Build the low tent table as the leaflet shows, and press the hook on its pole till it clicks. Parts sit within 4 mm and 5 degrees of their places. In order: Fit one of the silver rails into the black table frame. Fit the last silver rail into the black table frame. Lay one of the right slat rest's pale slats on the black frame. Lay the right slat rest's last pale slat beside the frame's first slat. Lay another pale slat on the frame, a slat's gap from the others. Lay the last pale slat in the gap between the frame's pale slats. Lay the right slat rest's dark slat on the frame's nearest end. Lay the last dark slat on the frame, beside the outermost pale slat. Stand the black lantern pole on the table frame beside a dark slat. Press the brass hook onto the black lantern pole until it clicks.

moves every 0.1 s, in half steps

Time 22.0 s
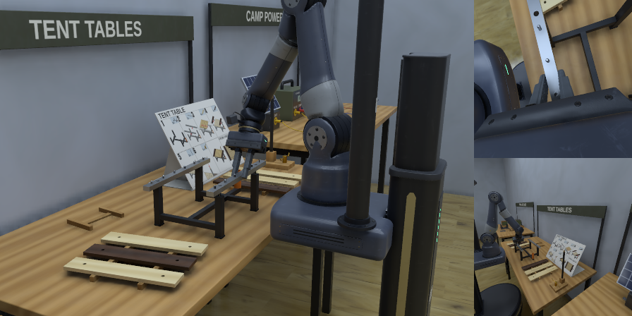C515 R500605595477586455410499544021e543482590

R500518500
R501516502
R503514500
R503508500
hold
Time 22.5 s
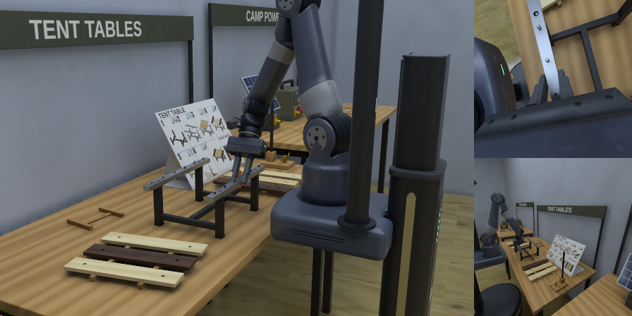C515 R500609595476586455410498544021e540483594

hold
R503502500500500500517
hold
hold
hold
hold
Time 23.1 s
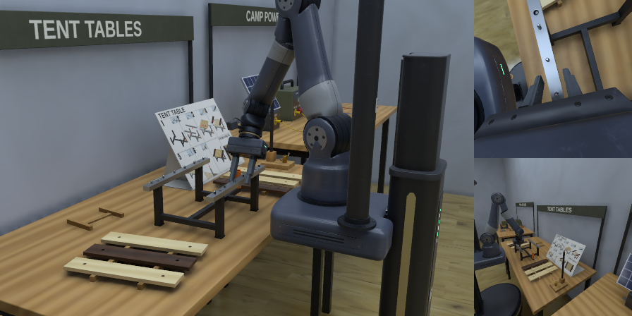C515 R500609595476586455410498544038e540484594

R500498500
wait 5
R500500500
hold
R500500500
hold
R500500500
R502496503
R509470516
R516444535500506500500
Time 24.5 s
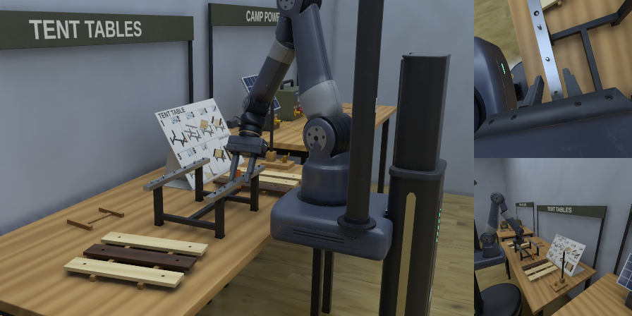C515 R500608596477586455410499544038e542483592

R525440561500520500500
R531452584502532499500
R534468594500536497500
R534482594500538497500
R534494594500538497500
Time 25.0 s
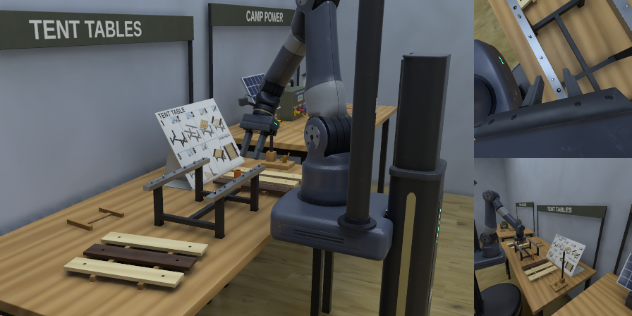C515 R509595618466587464426499567038e552480590

R532500593502538499500
R531504594502540499500
R531508591500540497500
R530512589500540497500
R530514587500540497530
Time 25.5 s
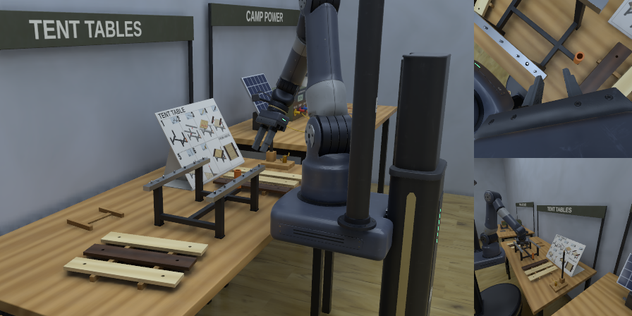C515 R518596643456587478455500589038e555483600

R529518585502538496500
R529520585502538496500
R529524585500538497500
R531526584502538499500
R529530585502540499500
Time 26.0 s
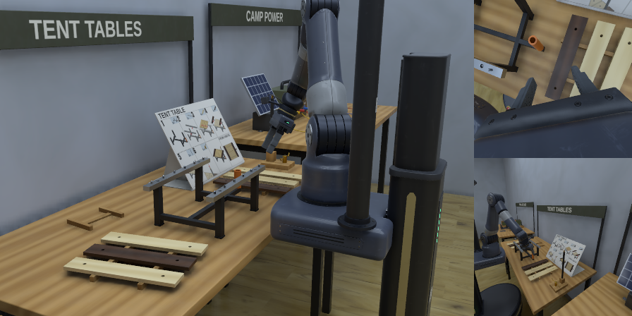C515 R526602666453588495489500599068e558488613

R530532587500540497500
R530538587500540497500
R529542585500538497500
R528550586500538497500
R525556586500538497500
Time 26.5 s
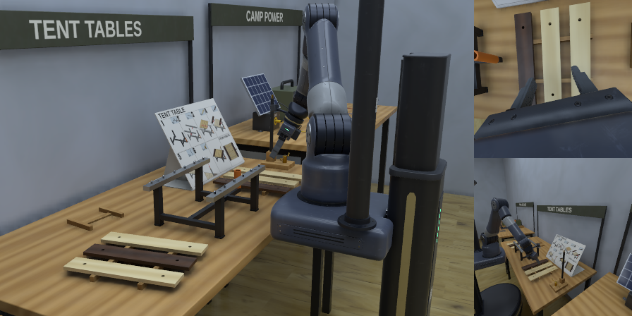C515 R535613690456589511526501597068e561498628

R516560573500534497500
R505556555500528497500
R499534530500516497500
hold
hold
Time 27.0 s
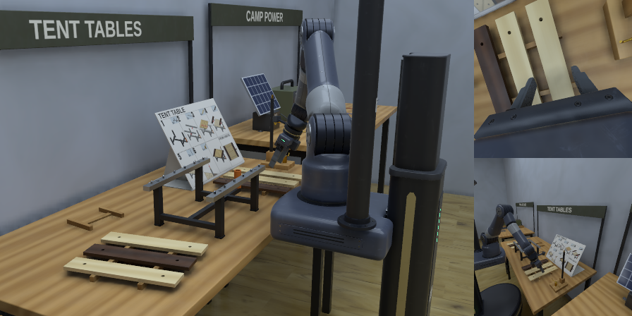C515 R537624703460590519545500589068e560507638

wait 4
R500498497
hold
hold
hold
R487522509503498500500
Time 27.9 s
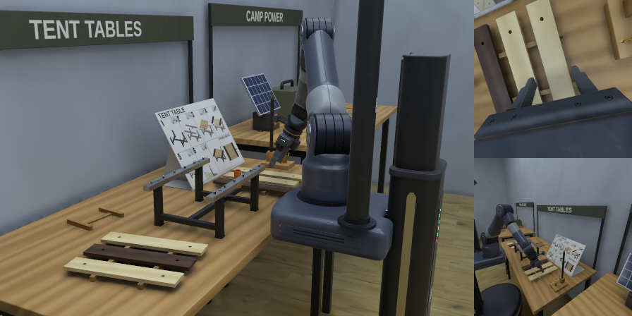C515 R536624703460590520544500590068e560506637

R477544519504496502500
R476550518503498500500
R481540511
R486526505
R494512502
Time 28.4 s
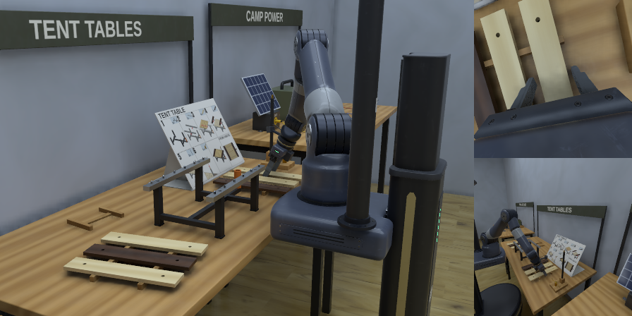C515 R531635706460589521543499590068e557515644

hold
hold
R500498497500500500471
hold
hold
R500500500
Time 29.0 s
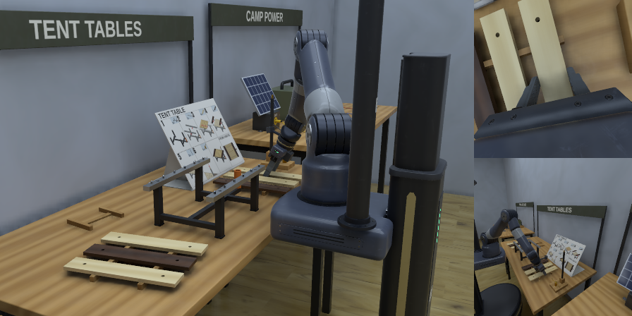C515 R531635706460589521543499590052e557515645

hold
hold
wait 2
R497470492
R493442483
R483430460
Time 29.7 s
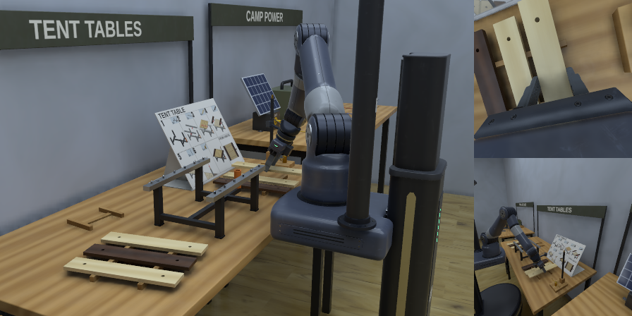C515 R530627704460589521543498590051e557510641

R473432436
R465438421
R463446415
R464452413
R464456413498500501500
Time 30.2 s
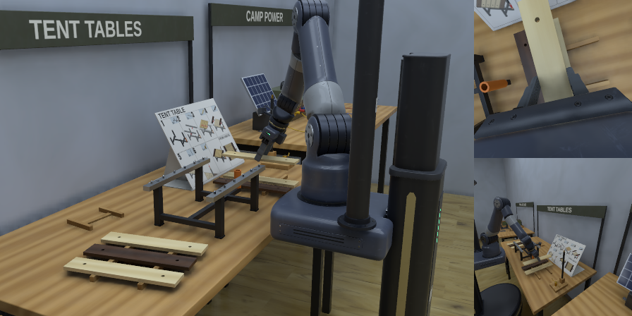C515 R520612682460589521543498590051e553494622

R464458413
R463460411
R462462414499500498500
R463464411
R463464411
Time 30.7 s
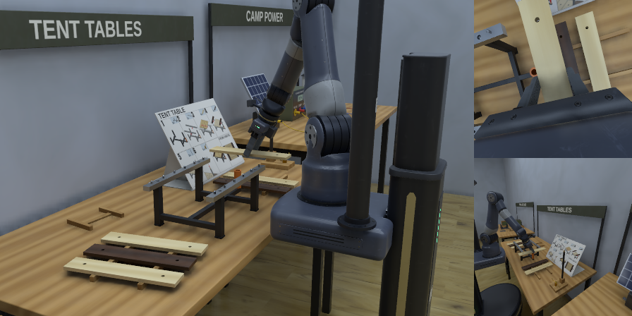C515 R510602658460589521544499590051e551483600

R462466409498500501500
R462468409
R462472409
R460476408
R461482412
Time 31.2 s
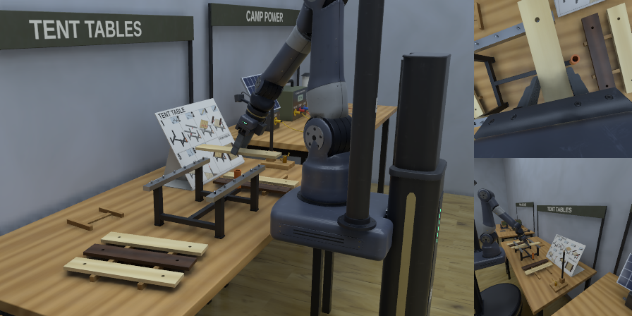C515 R499595633460589520544500590051e556479579

R468498425
R475514442
R487514468499500498500
R496504491
hold
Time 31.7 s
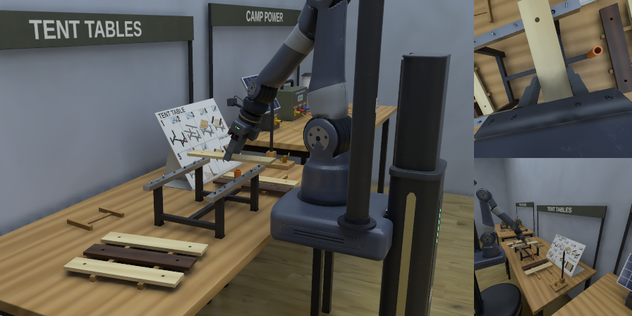C515 R494596622460589520544500590051e557478575

hold
hold
hold
R501500502
R502500503
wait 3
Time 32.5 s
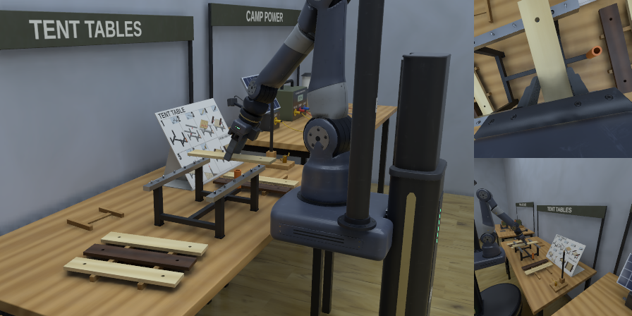C515 R494596623460590520544500590051e557478576

R475516513501500502500
R453530524502500503500
R464528519
R487516507
R498512501
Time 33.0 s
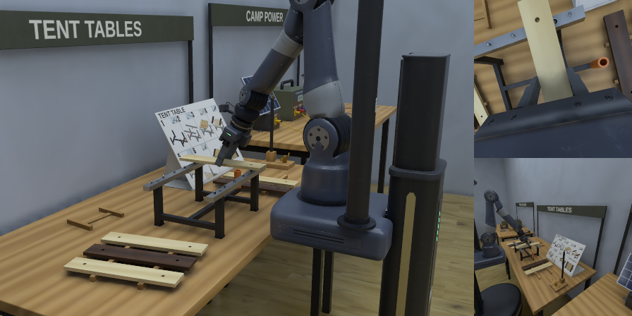C515 R487602626459589521544500590051e547480583

R500514500
R502514499
R502510499
hold
hold
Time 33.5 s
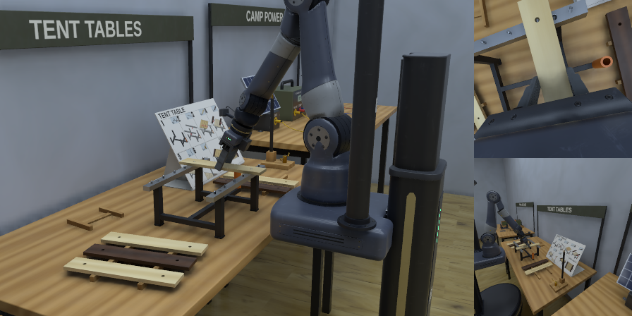C515 R487605626459589521544500590051e544481586

R501500502
hold
hold
R502500499500500500510
hold
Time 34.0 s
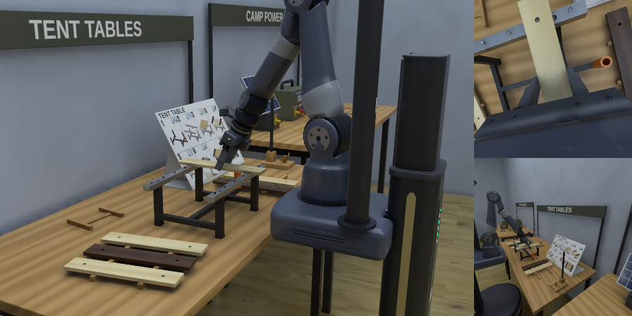C515 R487605626459589520544500590053e544481586

hold
hold
R501500502
hold
hold
hold
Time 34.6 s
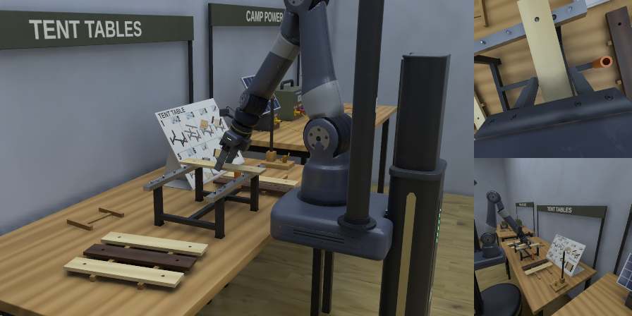C515 R487605626459589521544500590061e544481586

R515476504
R534454513
R551456537
R558472564
R561488581497500500500
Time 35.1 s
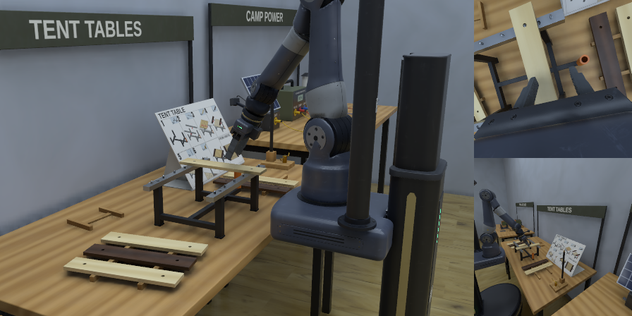C515 R497597634459589521544500590061e554479581

R560500587
R558512587
R558520587500500500507
R557528585
R554534585500500497500
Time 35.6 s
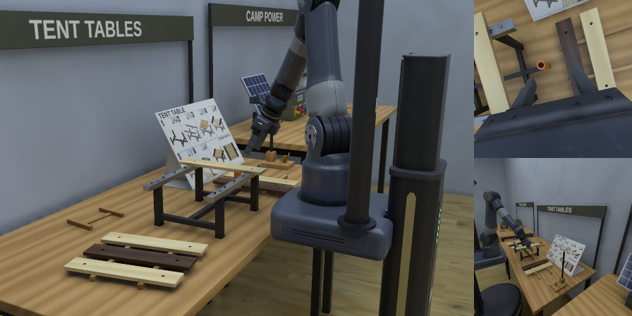C515 R514600657459589519544501590068e553482596

R551540584
R549546581
R543554577500500500500
R538558573
R527560562
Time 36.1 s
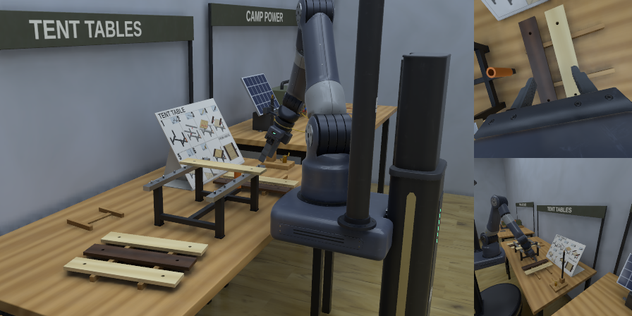C515 R526614679460590519543501590068e556492620

R516554545500500497500
R506534523
R502510506
hold
hold
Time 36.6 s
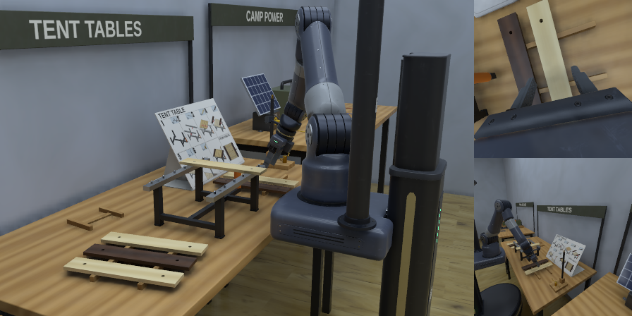C515 R529621685461590519543500590068e556498629

hold
hold
hold
R500498497
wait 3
R486526505501500502500
R474552512504500502500
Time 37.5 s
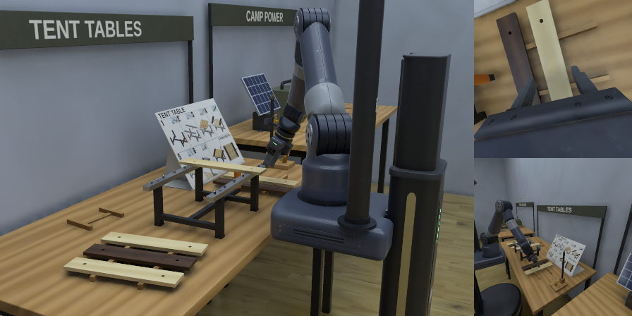C515 R528623686460590519543500590068e555499630

R472556513
R478542511
R486526505
R494512502
hold
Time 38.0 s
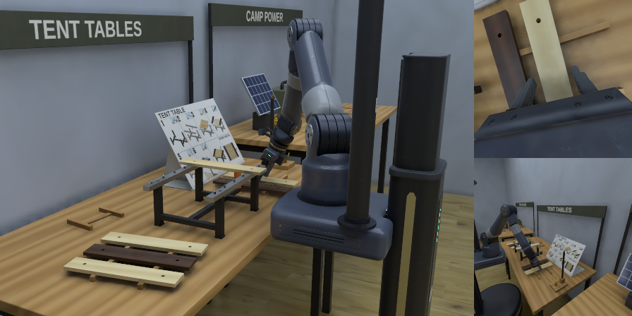C515 R522634688460589520543499590068e552507637

hold
R502498499500500500471
hold
hold
hold
hold
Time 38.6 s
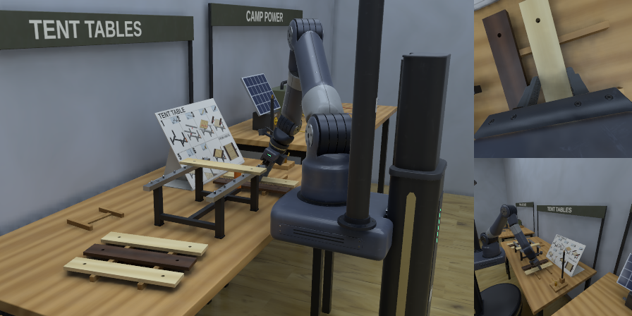C515 R523633688460589520543499590051e552507637

hold
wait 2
R498470494
R495440486
R485424466
R477422445
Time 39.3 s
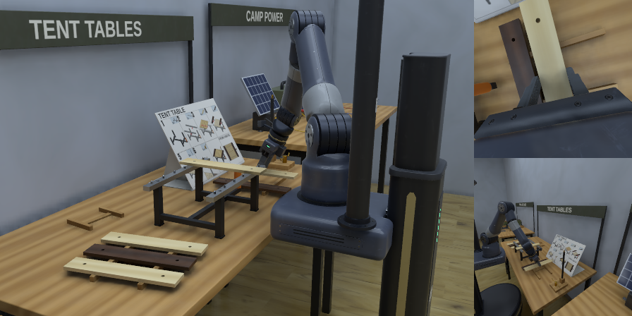C515 R521623685460589520543499590051e552499629

R472428434
R470432428
R468438425499500498500
R467444420
R466448419
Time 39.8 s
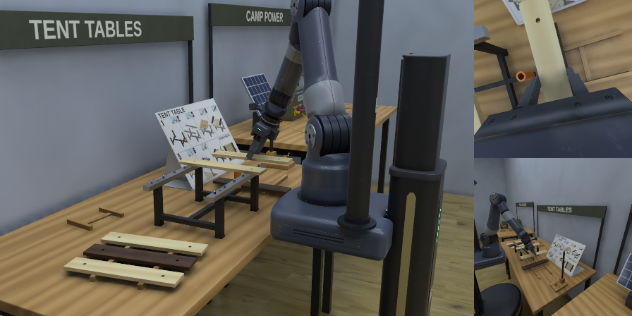C515 R512605665461590520544499590051e551485605

R466452419498500501500
R463454415
R464460413
R463464411
R463468411499500498500
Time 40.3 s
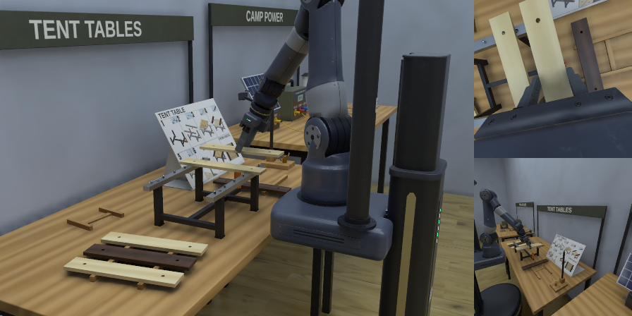C515 R502594641460590520544499590051e555479582

R462474409
R462480409
R460490410
R460500410
R468518425
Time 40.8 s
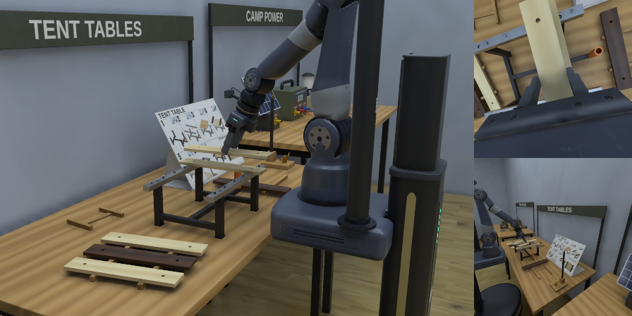C515 R492590616461590520544499590051e563478570

R477528448
R487522472
hold
R499500498
hold
